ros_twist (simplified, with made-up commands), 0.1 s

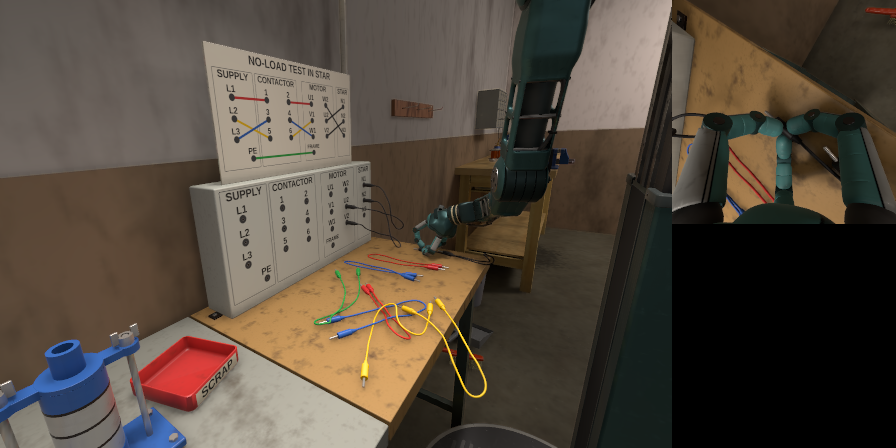R 374 -294 5, 52 -3 -85, -85 5 -53, 9, tips 0 -11 134, 11 6 136, -13 8 136. Base. Camera 45 667 381, 55 -79 -27, -82 -57 -4

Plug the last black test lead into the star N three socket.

twist: {linear: {x: 0.002, y: 0.004, z: 0.048}, angular: {x: 0.00, y: 0.00, z: 0.00}}
gripper: {position: 0.000}
thumb: {thumb_x: 0.000, thumb_y: 0.013, thumb_z: 0.001}
index: {index_x: -0.010, index_y: -0.005, index_z: -0.005}
middle: {middle_x: 0.011, middle_y: -0.005, middle_z: -0.009}
cmd_vel: {linear: {x: 0.000, y: 0.000}, angular: {z: 0.00}}
